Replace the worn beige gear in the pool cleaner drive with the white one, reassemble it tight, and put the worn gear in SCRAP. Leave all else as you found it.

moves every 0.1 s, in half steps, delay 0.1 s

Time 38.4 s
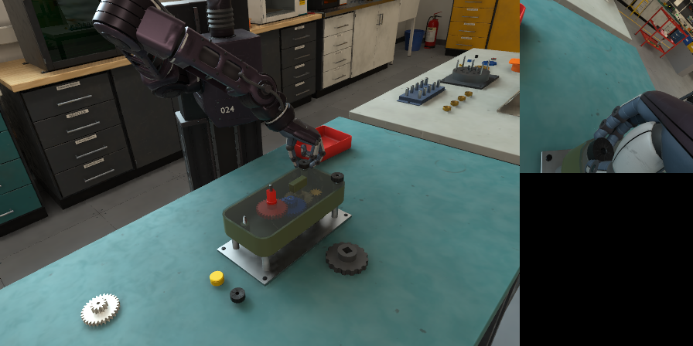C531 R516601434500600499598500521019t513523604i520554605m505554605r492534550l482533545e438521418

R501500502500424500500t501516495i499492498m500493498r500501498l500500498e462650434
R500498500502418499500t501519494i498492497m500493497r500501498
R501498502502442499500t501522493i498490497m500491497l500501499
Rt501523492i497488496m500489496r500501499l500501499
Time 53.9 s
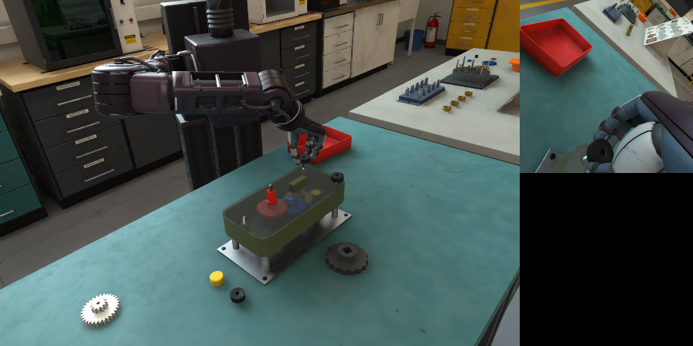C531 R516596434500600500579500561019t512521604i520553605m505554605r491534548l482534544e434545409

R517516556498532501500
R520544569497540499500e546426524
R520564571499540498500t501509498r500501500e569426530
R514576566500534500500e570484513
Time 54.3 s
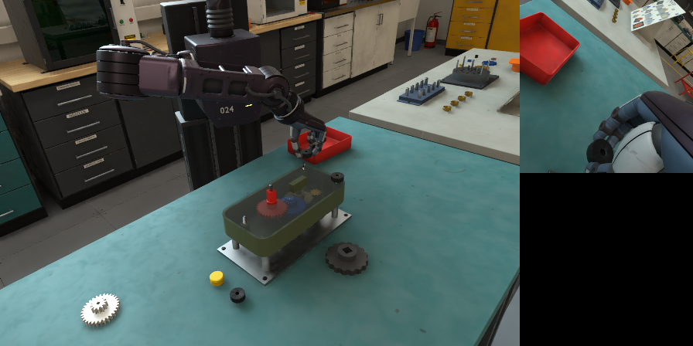C531 R519601444500600499591501542020t513521604i520553606m505554605r492535547l482535543e443532413

R511586555503530501500
R510592536502522499500r500501499
R509584520501514497500
R504562509
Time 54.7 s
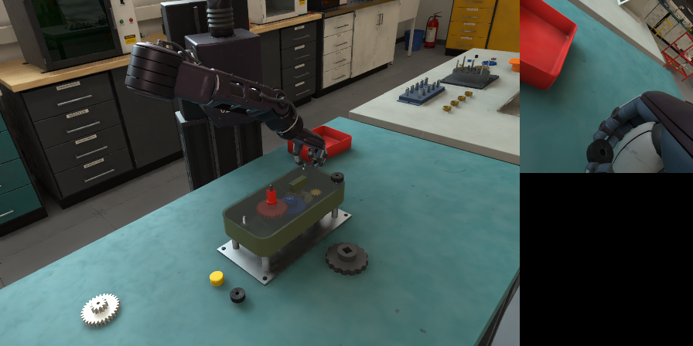C531 R521618454499600500597501525019t513521604i520553606m505554605r492536547l482535543e451548410

R501536504t501506499i500496499m500497499
R498518501t500501500i500499500m500499500
R500508500t500498500i500502500m500502500
Rt500497500i500504500m500504500
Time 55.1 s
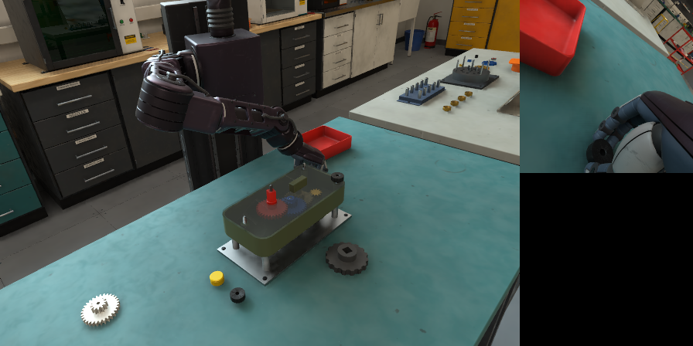C531 R521625454500600500597500523021t513520604i520553606m505554605r492536547l482535543e452554409

Rt500494500i500509500m500507500r500499501l500500501
Ri500509500m500507500r500500503l500500502
Rt500498500r500499504l500499502
Ri500502499r500497504l501498505
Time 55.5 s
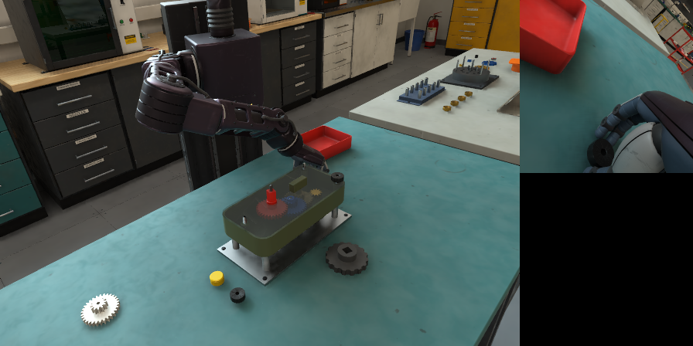C531 R521626454500600500597500523035t512515604i520563606m505562605r492536549l482535545e452554409

R501488502r500498505l500499503
R501472502r500500503l500500503
R503442498500504500500r500501503l500500501e496440508
R505414489500508500500r500500502l501499502e489410515
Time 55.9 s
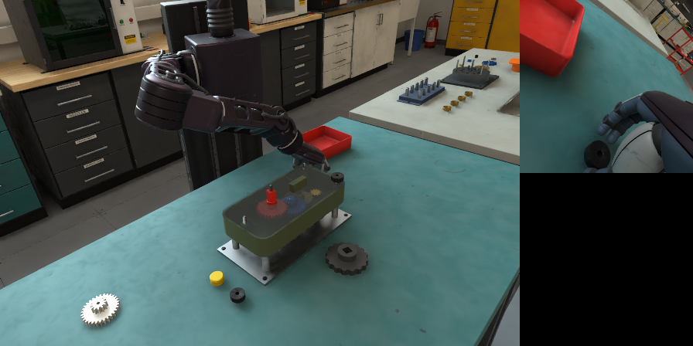C531 R521620454500600500597500523034t513516604i520563605m505563605r492534554l482534548e451549410

R510402472500520500500
R514408454500532500500l500500501
R521424428500548500500
R526440407500560500500
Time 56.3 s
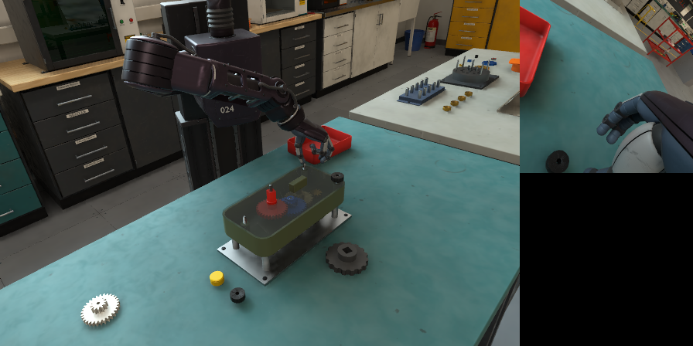C531 R523604447500600500600500507034t513516604i520563605m505563605r492534555l482533550e446533413

R530452392500568500500e496470512
R533460383500574500500e509474513
R530482399498566501500
R523508424498552501500
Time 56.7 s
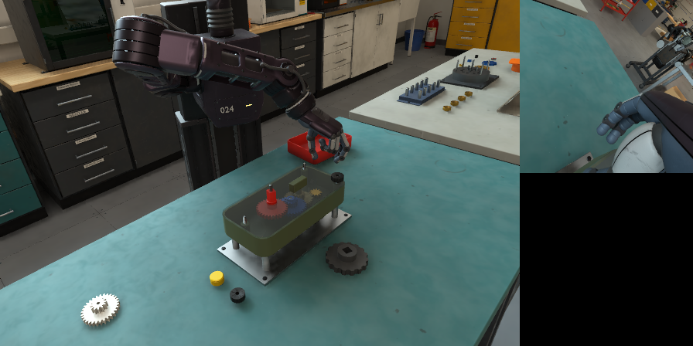C531 R529594425500600501592500460034t513516604i520563605m505563605r492534555l482533550e447529415

R514526457498530501500
R506530481t500502500i500499500m501498500
R502526499t500505500i500496500m501496500
R499518503m500496500
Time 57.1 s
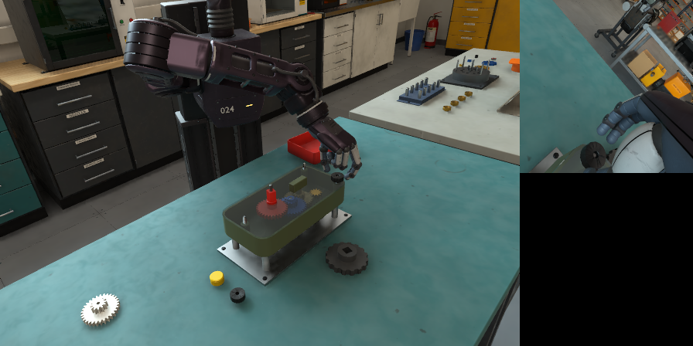C531 R532599417500600500583501444031t513517604i520561605m505561605r492534555l482533550e450532414

Rt500504500i500496500m500495500
Rt500504500i500497500m500495500
Rt500504500i500496500
Rt500501500m500495500
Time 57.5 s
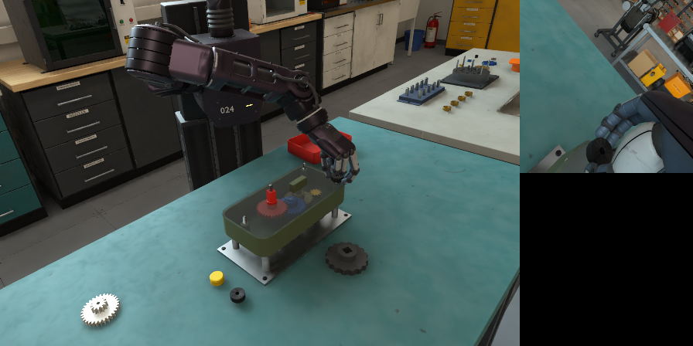C531 R532601417500600500583500444023t513521604i520557605m505556605r492534555l482533550e450533414

R502500503t500499500i500496500m500501500
Rt500507499i499499500m500497499
Rt501517495i499495498m499493497r500500498l500500498
R499500503500490500500t503525491i498491497m499489495l501500498
R499500503500458500500r500500497e481500496
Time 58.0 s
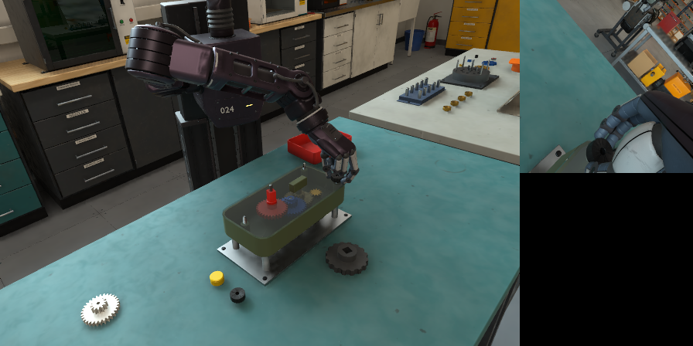C531 R532601417500600500584500446019t512524604i520555605m505555605r492534554l482533548e450533414

R501500502500428500500i499489497m500489496l501501498e475498495
R501500502500414500500t502522492r500500498
R504498502500416500500r500500498l500500498e475556478
R504500502500416500500r500500498l500500498e480598470
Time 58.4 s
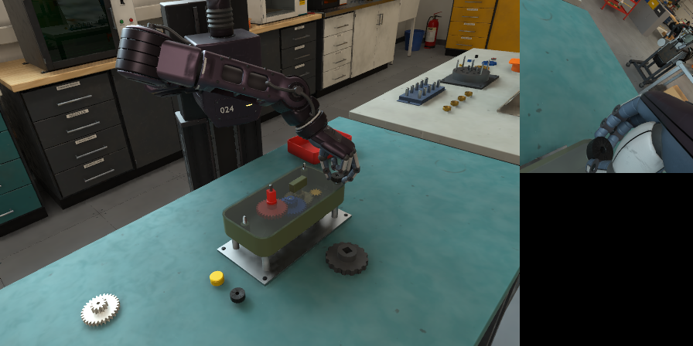C531 R531601417499600500599501488018t513524604i521556605m505555605r492534552l483534547e445537411

R502500503500408500500e499622474
R501500502500396500500r500500498l500500498
R502500503502408499500
R501500504501448497500
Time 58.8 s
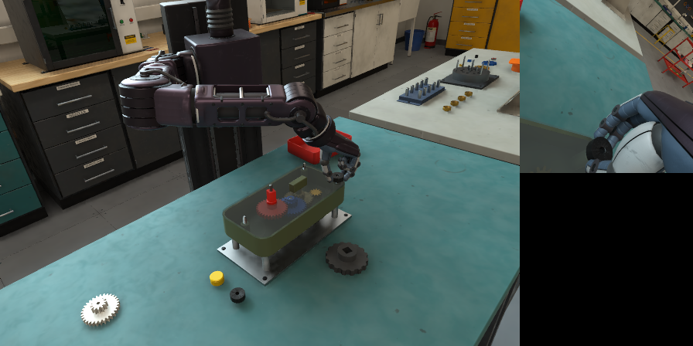C531 R532601417500600501583500556018t513524604i521555605m505554605r492534549l482534544e448557408

Rr500501498l500501499
R501500504498498501500
Rt500516495i498493498m500493497
Rt500517495i498492498r499501499l500501499
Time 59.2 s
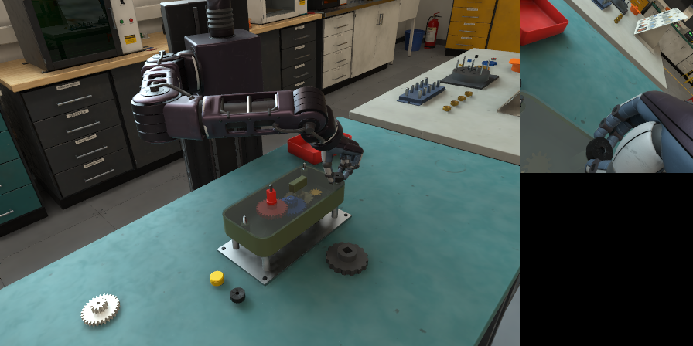C531 R532601417500600501579499562018t513524604i520555605m505554605r492535548l482535543e449558408

Rt500514496i499494498m500494498
Rt500505499i500498499m500498499r500501500l500500501
Rt500499500i501501500m500501500r501499501l500499501
R501502504t500497500i501503500m500503500
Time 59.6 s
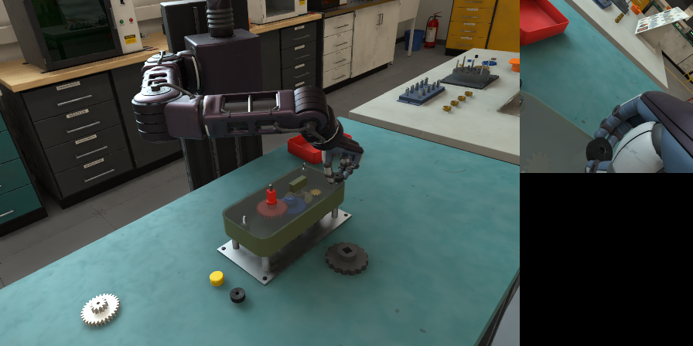C531 R532601417500600500579500562021t513522605i520556605m505555605r492535548l482535543e450558408

R501504509t500496500i500505500m500505500
R505504535t500492500i500508500m500509500r500500502l500500501
R508500558i499505500r499501504l501498503
R512500538t501496499m500504500r499499505l501499504
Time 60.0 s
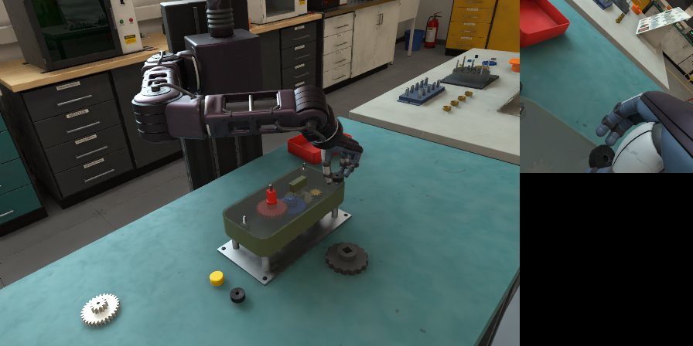C531 R532601424500600500579500562038t513513605i520563605m505564605r492535551l482533545e450558409

R514500495r499499503l500500503
R519500468500500500500t500501500r500500502l500499502
R524500464t498502500r500500502l500500501
R533498470t493503500l500499502e533498509
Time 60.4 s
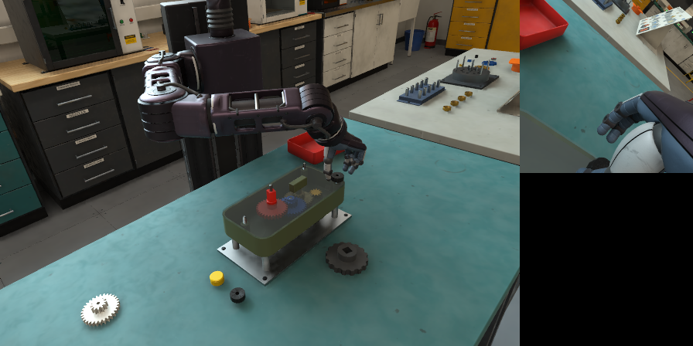C531 R535601420500600500579500561042t520509604i520563605m505564605r492534554l482533548e453559409

R533500470t491508500r500500502e533496509
R494500460t490511500
R449500450t496508500
R439498474t500502500l501501501
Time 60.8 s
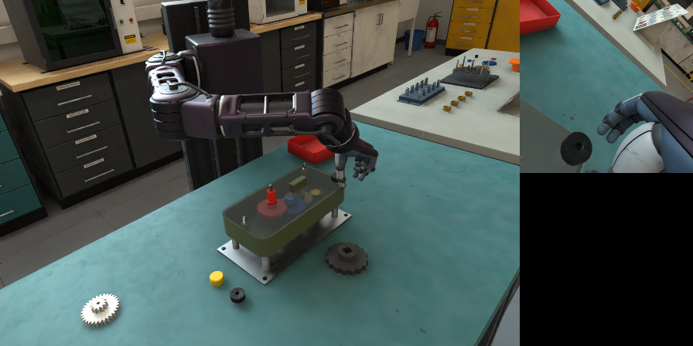C531 R534601412500600500579500562034t510516604i520563605m505564605r492534555l482532550e453559409

R462496512t503499500
R479498536t503498500
R474498544t503498500i503495500
R463498538i503492500
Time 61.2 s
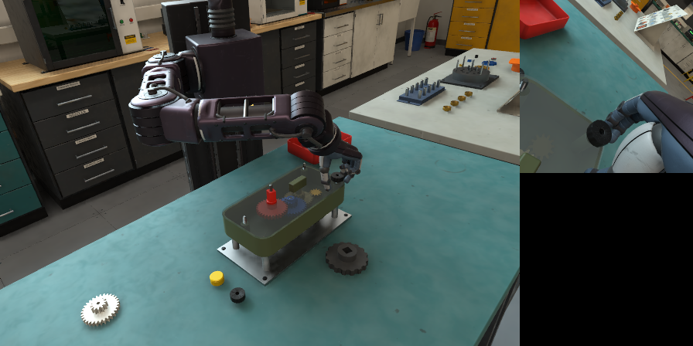C531 R528601416500600500579500561040t513515604i520566605m504570606r492534556l483533550e446559408

R465500531t500499500i501492500e473492496
R509502542i500498500m501491499e511486502
R555500552i499501500m501490498
R562500530m500496499
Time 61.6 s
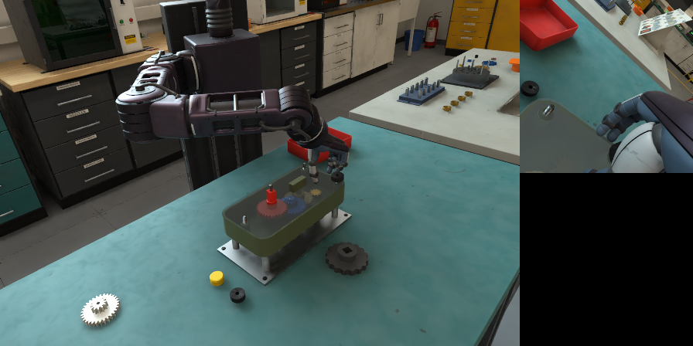C531 R529601423500600500579500562035t513515604i520562605m505563605r492534556l483533550e447557408

R539498493m500501500
R520498469
R522498465t497501500
R532500469t491501500
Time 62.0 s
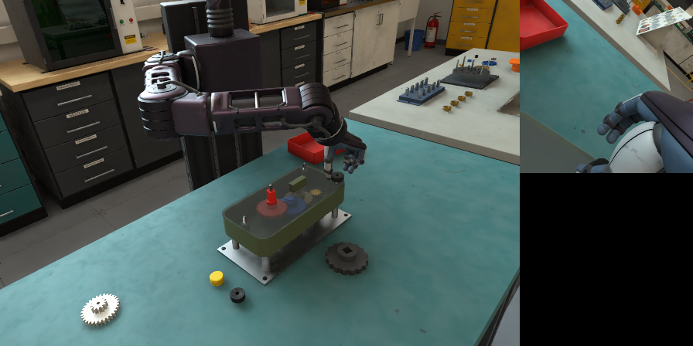C531 R535601420500600501579500562039t524512605i520564605m505564605r492534556l483533550e453558409

R533502467
R495502457t487510499
R449500450t493509499
R439496474t500502500e445496487
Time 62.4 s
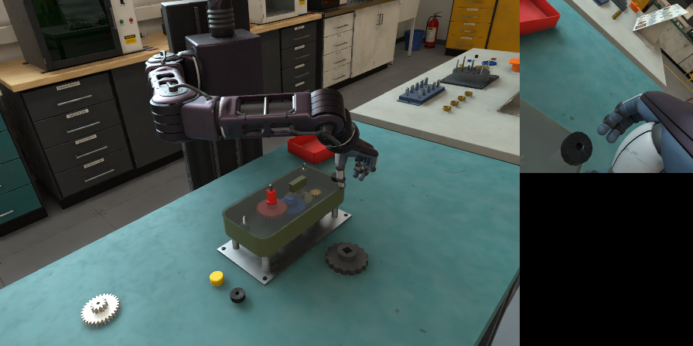C531 R534601411500600500579500562035t510516604i520564605m505564605r492534556l483533550e453560409

R463498513
R480498538t503498500i501498500
R474498544t502499500i502495500
R463498535i502492500
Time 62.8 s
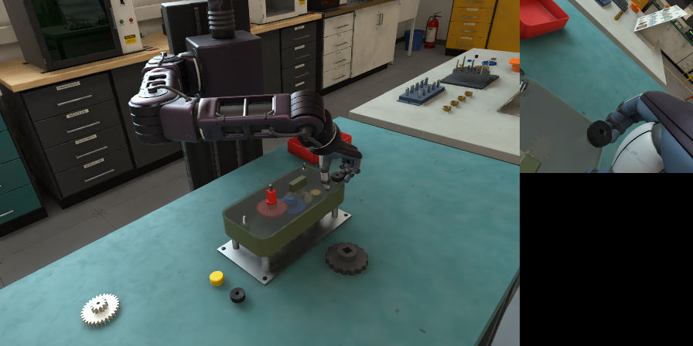C531 R529601415500600500579500561040t512515604i519569606m504568606r492534556l483533550e446558408

R467500530i501492499
R509502542i501497500m501491499
R553502553i500501500m501490499e556490508
R560500531m500495499
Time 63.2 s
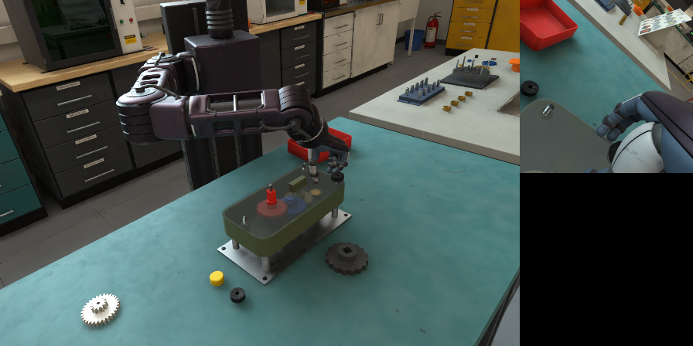C531 R531601424500600500579500562035t512515604i520562605m506562605r492534556l483533550e447557408

R539498493m500499500
R520500469m500502500
R522500465
R532500469t491500500
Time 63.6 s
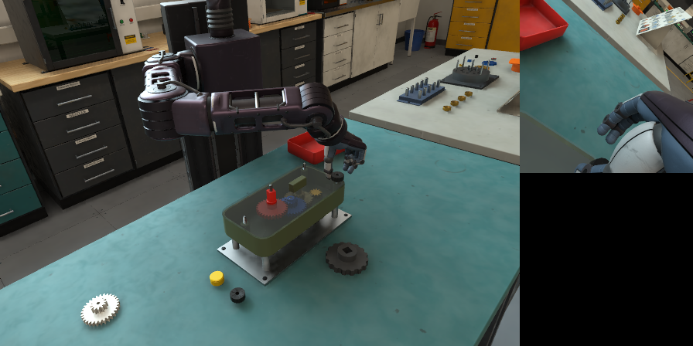C531 R535601420500600501579500562038t524513604i520563605m506563605r492534556l483533550e453558409

R533500467
R497500456t486509499
R451500449t492509499
R439498474t499502500
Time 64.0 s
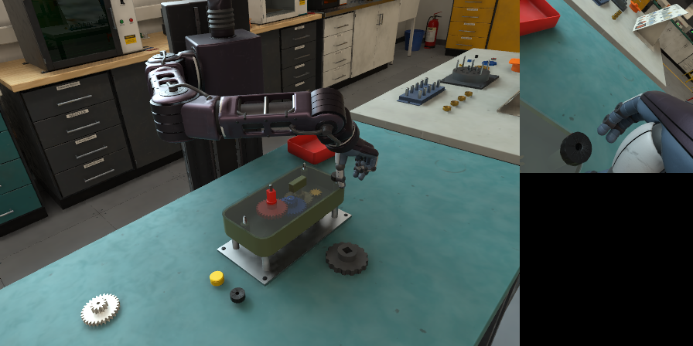C531 R532601410500600500579500562035t509516604i520564605m506564605r492534556l483533550e453560409

R461498514t503500500
R480498538i501499500e475488495
R474498544i502496500e471484496
R463498538i502492499e468490495
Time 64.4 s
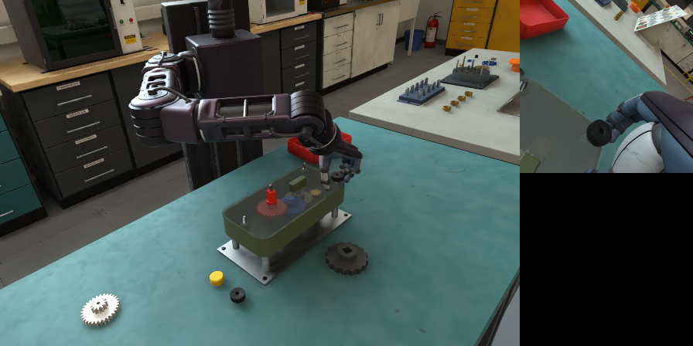C531 R529601415500600500579500561040t512515604i519569606m505567606r492534556l483533550e446558408

R465500531i502492499
R509502542i501497500m500491499
R555500552i500501501m500491499
R562500530m500496499
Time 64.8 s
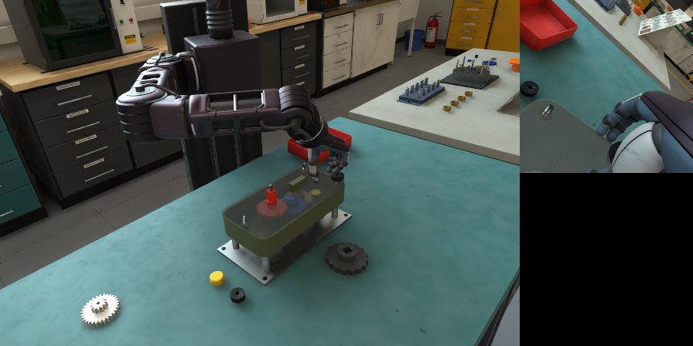C531 R531601424500600500579500562034t512515604i520563606m505562605r492534556l483533550e447557408

R537500494m500501500
R518500470
R521498464t496501500
R533500467t491500500
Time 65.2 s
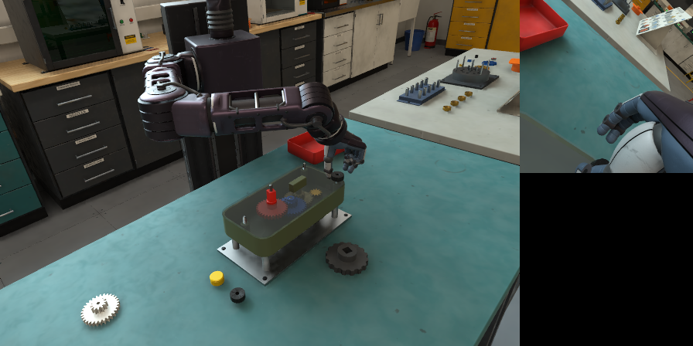C531 R535601420499600501579500562037t524514604i520564606m505564605r492534556l483533550e453559409

R540500470t488501501
R533502485t486508500e530494508
Rt491511499e509494503
Rt498503499
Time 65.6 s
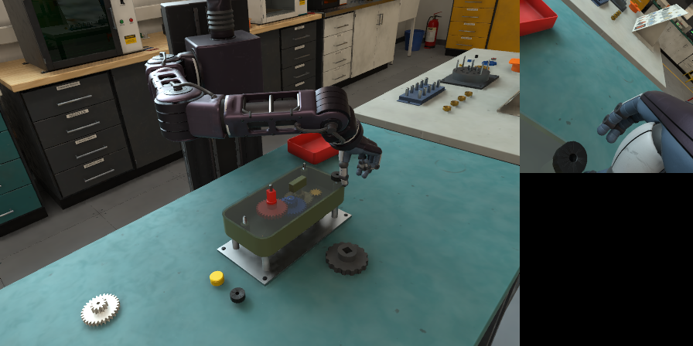C531 R541601416500600500579500562036t511515604i520564606m505564605r492534556l483533550e459558411

Rt502500500
hold
hold
R465498473
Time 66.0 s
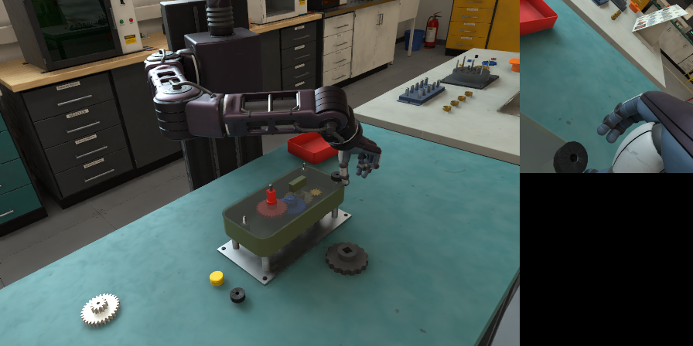C531 R540601416500600500579500562036t512515604i520564606m505564605r492534556l483533550e458558411

R433498451
R435498472
R463500513
R481500540
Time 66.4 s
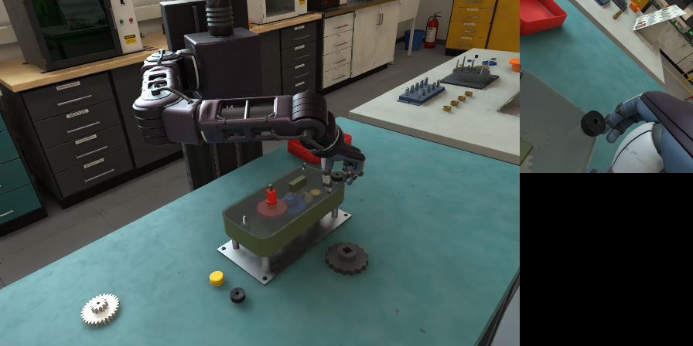C531 R530601411501600500579499561038t512515604i517568606m505564605r492534556l483533550e449559408

R476498546i502495499e473488496
R464498537i502491499
R465500531i502491499
R509500542i501497500m501491499
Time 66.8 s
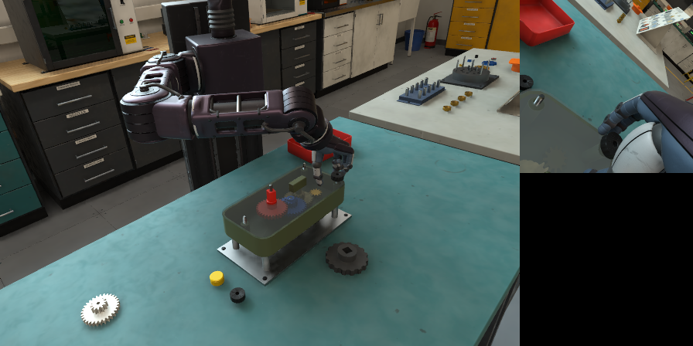C531 R525601418500600500579500562039t512515604i520562605m505570606r492534556l483533550e442558407

R555500552i501501500m500490498
R563500532m500496499
R537500494i500502500m500501500
R520500469
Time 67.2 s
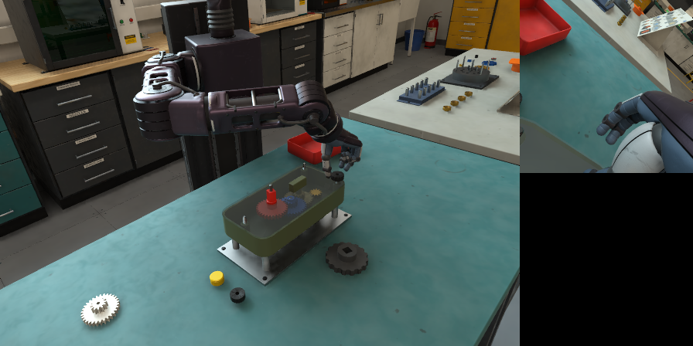C531 R534601423499600500579500562036t516514605i520563605m505562605r492534556l483533550e451558409

R521500464
R533500467t491500500
R533500467t489502500
R497500456t487509499e497496499
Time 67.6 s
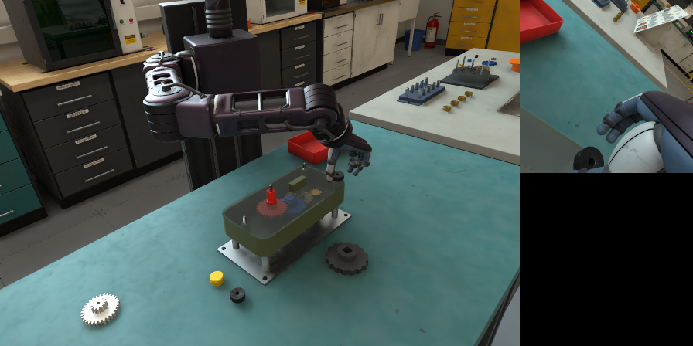C531 R539601416500600501579500562039t514511605i520563605m505564605r492534556l483533550e457559410

R451500449t491510499
R439498474t498503500
R461498514t501500500
R480500538t504498500
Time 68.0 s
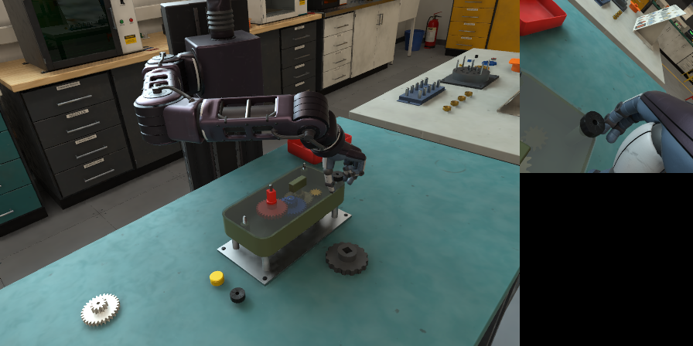C531 R530601411501600500579499561037t510516604i518568605m505564605r492534556l483533550e449559408

R474500544i502495500
R463498535i501492500
R465500531i501492500
R509500542i500497500m501491499e508490502
